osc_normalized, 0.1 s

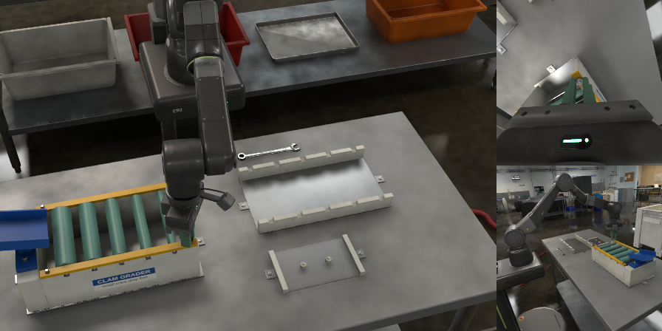R 704 -151 133, 0 0 -100, 87 -49 0, 12. Base. Camera 1533 -277 1167, -68 21 -70, 28 96 2

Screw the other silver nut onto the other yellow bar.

[0.000, 0.000, 0.000, -0.001, 0.001, -0.324, 1.00, 0.000, 0.000, 0.000]
